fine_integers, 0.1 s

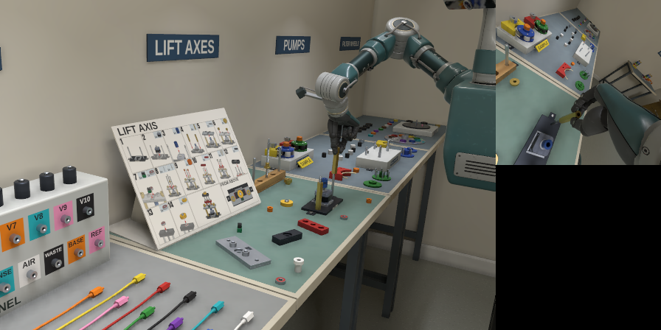R 432 -150 163, -1 -2 -100, -7 -100 2, 8, tips 15 35 124, 24 58 126, 7 58 125, -10 43 56, -22 42 51. Base. Camera -11 1234 504, 45 -85 -27, -87 -48 5
43197,-15006,16295,31191,-1109,-202,784,1484,3495,12432,2375,5789,12569,657,5769,12537,-977,4275,5582,-2197,4169,5064,0,0,0

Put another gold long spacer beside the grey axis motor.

43321,-15038,12695,31188,-1100,-193,0,1586,4510,12113,2224,5146,12356,639,5302,12336,-991,4241,5603,-2152,4136,5104,-3,-14,1
